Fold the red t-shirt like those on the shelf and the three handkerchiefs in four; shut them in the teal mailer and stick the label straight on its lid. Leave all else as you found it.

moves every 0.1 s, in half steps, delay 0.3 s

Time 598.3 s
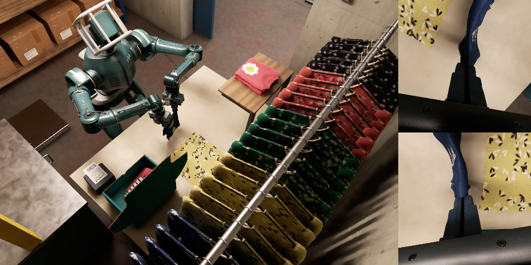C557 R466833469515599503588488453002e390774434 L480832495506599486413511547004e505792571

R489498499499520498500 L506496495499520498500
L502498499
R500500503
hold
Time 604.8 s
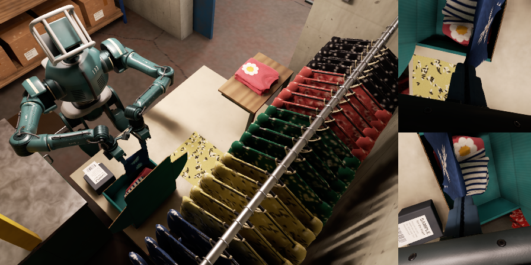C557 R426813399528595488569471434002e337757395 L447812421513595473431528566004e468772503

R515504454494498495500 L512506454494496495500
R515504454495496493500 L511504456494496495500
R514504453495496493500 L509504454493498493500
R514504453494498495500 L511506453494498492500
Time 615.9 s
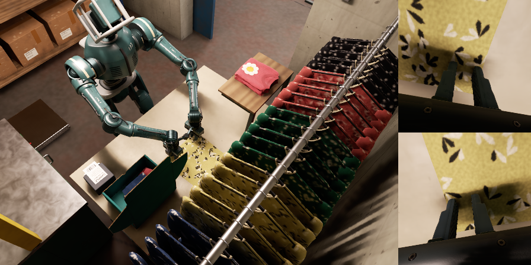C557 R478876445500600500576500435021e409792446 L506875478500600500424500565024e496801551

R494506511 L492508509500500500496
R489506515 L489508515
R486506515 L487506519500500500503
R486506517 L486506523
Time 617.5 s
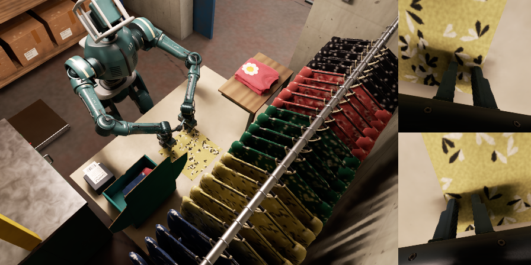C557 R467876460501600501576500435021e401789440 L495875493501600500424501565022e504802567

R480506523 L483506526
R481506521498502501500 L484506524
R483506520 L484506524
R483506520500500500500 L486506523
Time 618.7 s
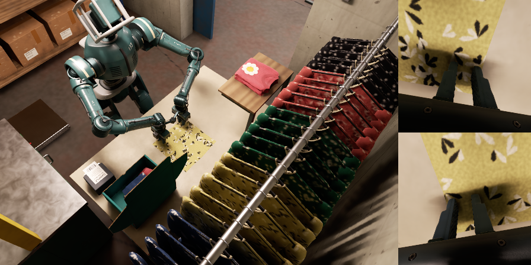C557 R458876471501600500576500435021e399789439 L487875505500600500424500565022e506803576

R507464481500498503500 L522464494
R519460460 L538462486
R524472448500500500500 L552472481
R530482443 L560480480501500502500
R530488443 L560486477
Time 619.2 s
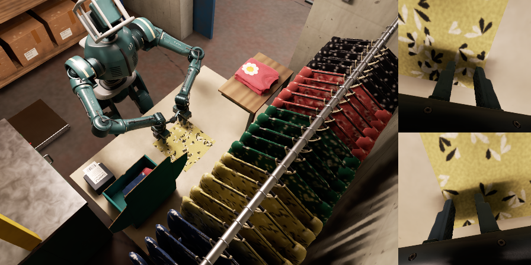C557 R460871469499600500577501436039e398786438 L490870504500600500424500565037e507800576

R532500446 L559500473
R534514447e519506513 L557514472
R534520447 L556520470
R533516450 L553518473
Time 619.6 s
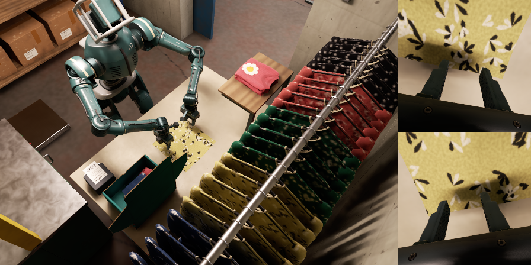C557 R466868456500600500576500435046e399786438 L503866499500600500424499565046e507798572

R521510469 L531510484
L509504495
R500500500 L500500500
hold
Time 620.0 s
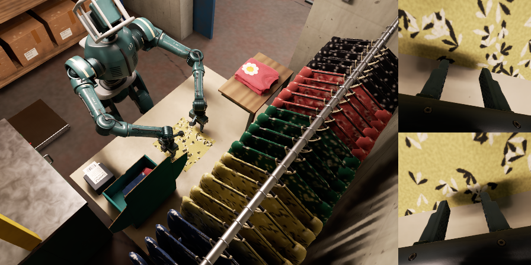C557 R473871445499600500576501435046e404789442 L514870493499600501424499565046e504799566

hold
hold
R496508495 L500508497
R494514490 L500514497
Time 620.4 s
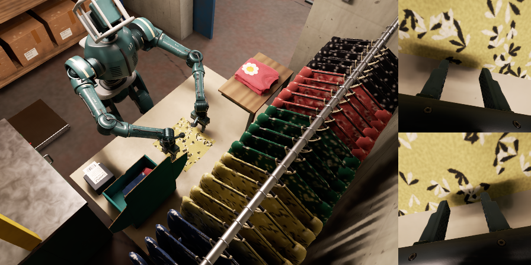C557 R473872445500600500576500435046e404789442 L515870493500600500424500565046e504799566

R495512491 L499512498
R497504497 L500504500499500498500
hold
hold
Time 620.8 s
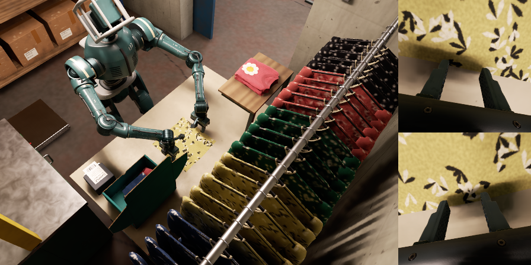C557 R472874443500600500576500435046e403790441 L515872493500600500424500565046e504800565

R500500500500502500500
R502502499 L500502500
R502506499502500499500 L500506500501500502500
R501508502502500499500 L500508500
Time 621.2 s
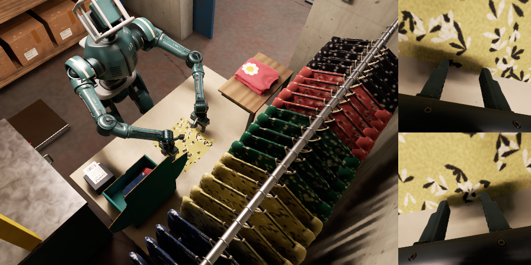C557 R472874443500600500576500435046e403790441 L515872493500600500424501565046e504800566

R500508500 L500506500
R500506500 L500506500
R500506500 L500506500
R500506500 L500506500
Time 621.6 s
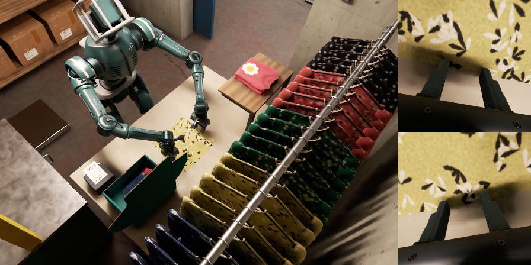C557 R472875443500600501576500435046e403791442 L515874493500600500424500565046e503801565

R500506500 L500508500
R500508500 L500508500
R500508500 L500508500
R500510500
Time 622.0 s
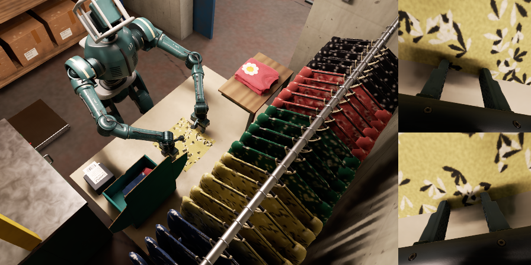C557 R472876443500600501576500435046e403792442 L515875493500600500424500565046e503802565

R500510500500500500493 L500508500500500500494
R500508500
L501510502
hold
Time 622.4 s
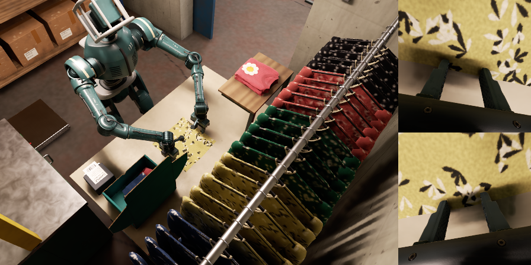C557 R472876443500600501576500435041e403792442 L515875493500600500424500565043e503802565

R500508500500500500494 L501508502501498502493
hold
hold
hold
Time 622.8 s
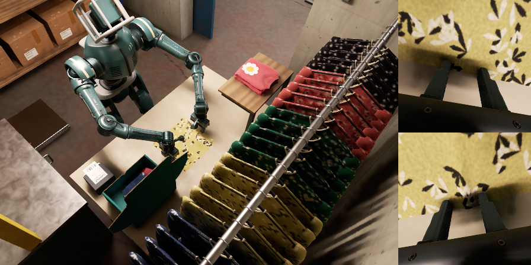C557 R472876443500600501576500435034e403792442 L515875493500600500424500565034e503802565

R500506500500500500494 L501510502500500500495
hold
L500508503
R500508497
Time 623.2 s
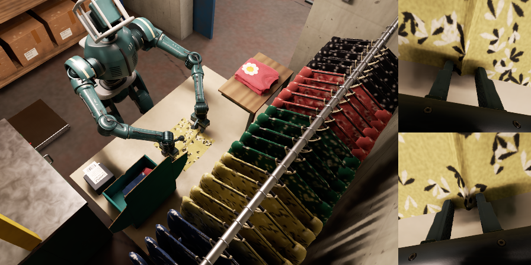C557 R472876443500600501576500435028e403792442 L515875492500600499424500565029e503802565

R499508498500500500494 L500508503503500500494
hold
hold
L498510501500500500500
R500508500500500500494 L498510501500500500494
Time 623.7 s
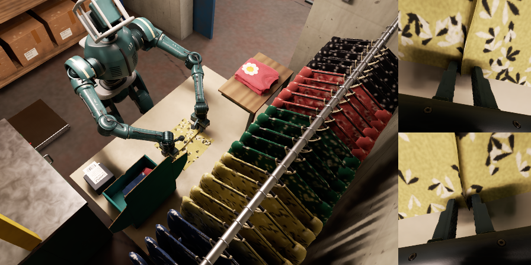C557 R472876443500600501576500435022e403792442 L515875493500600500424500565023e503802565

hold
L501508502
hold
R499508498500500500494 L501508502501500502494
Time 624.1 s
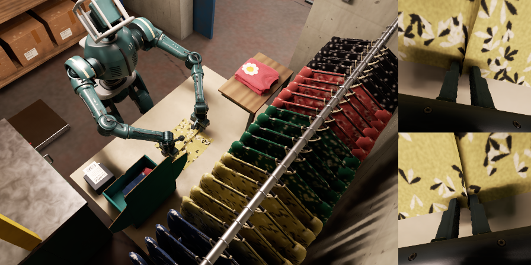C557 R472876443500600501576500435016e403792442 L515875493500600500424500565017e503802565

hold
R499508498500500500494 L501508502502500499494
R499508498500500500494 L500510503502500499494
hold
L497508503
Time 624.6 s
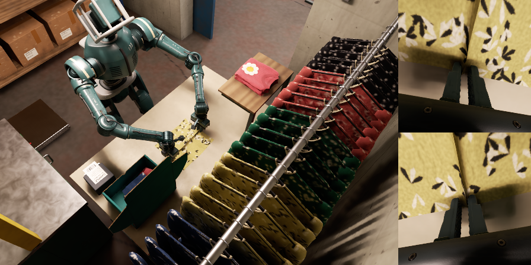C557 R473876443501600500576500435004e403792442 L515875492500600500424500565004e503802565

hold
L498510501
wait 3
L498508501
hold
R497510500
hold
R497508500
L497510503
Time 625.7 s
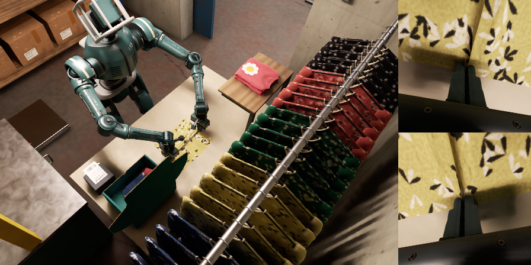C557 R473876443501600500576500435003e403792442 L515875492500600500424500565003e503802565

hold
hold
L498508501
hold
R497510500
L498510501
R497508500
hold
hold
R497510500 L497508503
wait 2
R497508500 L498510501
hold
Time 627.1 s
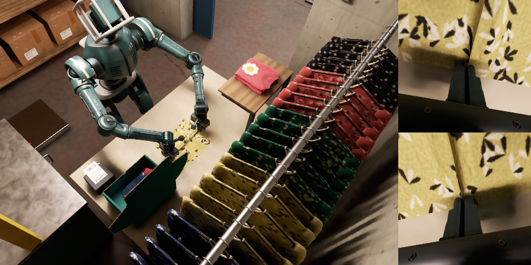C557 R473876443501600500576500435003e403792442 L515875492500600500424500565003e503802565

hold
hold
L498508501
R497510500
hold
hold
R497508500 L498510501
hold
hold
hold
R499510498 L498508501
hold
hold
R497508500 L498510501
hold
hold
hold
L498508501
R499510498
hold
hold
R497508500 L498510501
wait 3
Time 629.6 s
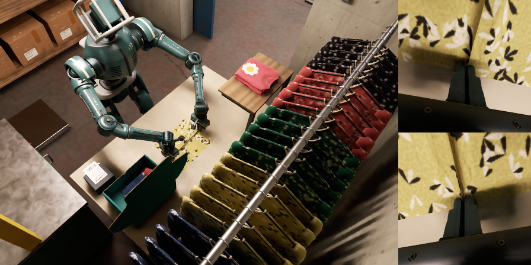C557 R473876443501600500576500435003e403792442 L515875492500600500424500565003e503802565

hold
L498508501
R499510498
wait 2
R498488501500500503500 L498488501
R500466503497498503500 L497466500
R501450502 L497450500499500498500
R498448501497500497500 L497448503497502497500
R498448501496500495500 L498450501497502497500
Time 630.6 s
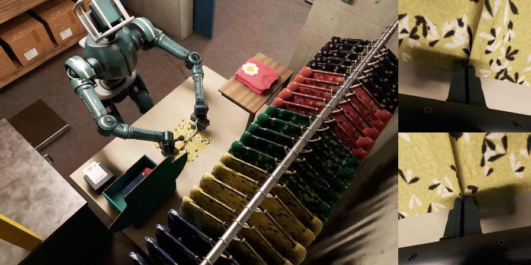C557 R472875443499600500576501435002e403790441 L515873493500600500424500565003e504801565

R498450501496500495500 L500450500497500497500
R498450501496500495500e491466489 L498450501496500495500
R497450503496500495500e488462489 L498450501495500494500
R497450503495500494500 L498450501495500494500
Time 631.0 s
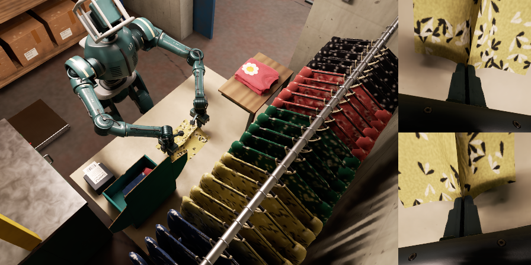C557 R473863444502600497576497435002e400784438 L514862493502600498424503565003e506796568

R497452503495500494500 L497452503495500494500
R497450503493500492500 L497450503493500492500e510470518
R497450503492500491500 L495452504493500492500
R495450504492500491500 L495450504492500491500
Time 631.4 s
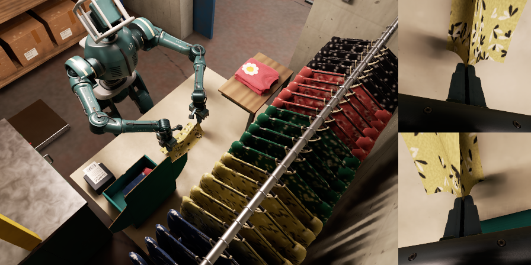C557 R472852444506600494576491435002e397777436 L514851493507600494425509565003e508791572

R495456504492500491500 L497454503491500489500
R498472501493500492500 L498472501493500492500
hold
hold
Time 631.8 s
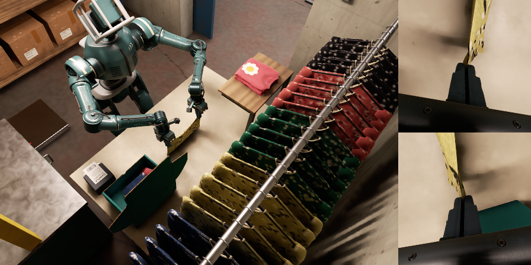C557 R471841445513598488575482436002e392771434 L513839494513598488425518564003e510786576

hold
hold
hold
hold
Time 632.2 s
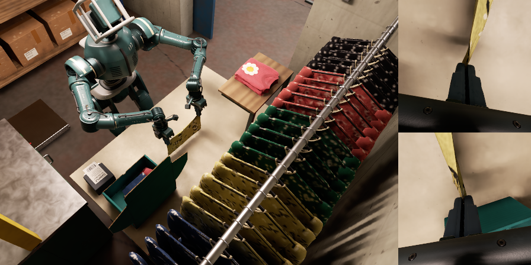C557 R471839445515598486574479436002e392770434 L513837494516598487426521564003e510786576

R500500500
hold
hold
hold
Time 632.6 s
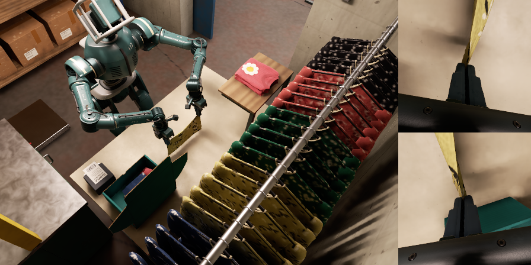C557 R471839445515598486574480436002e392771434 L513837494515598487426520564003e510786576

hold
R494516505495500494500 L494516505495498494500
R488530510492500488500 L488532510491498489500
R483536514491500487500 L483536514490500488500
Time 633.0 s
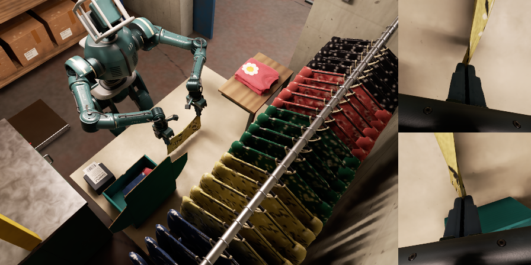C557 R471839445515598486574480437002e392770434 L513837494515598487426520564003e510786576

R481532514491500489500 L479532515491500489500
R479532518492500491500 L477530520491500489500
R477530520492500491500 L477530520492500491500
R477528520492500491500e488508495 L477530520492500491500
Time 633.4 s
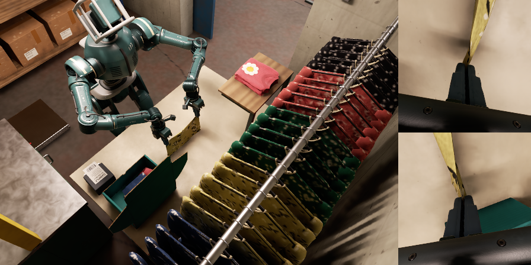C557 R468845448523595481573470438002e388773432 L510843496523595481427530562003e511790582

R476528518492500491500 L477530520492500491500
R477528520492500491500 L477528520492500491500
R477528520492500491500 L476528521493500492500
R477528520493500492500 L476528521495500494500
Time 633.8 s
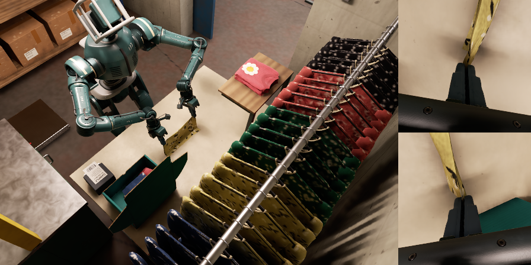C557 R463851452529592475570461440002e385776431 L505850501530592475430539560003e510794587

R476528521495500494500 L477528520495500494500
R474530519495500494500 L476530521493500492500
R476530518493500492500 L476528521493500492500
R477530520495500494500 L476528521495500494500
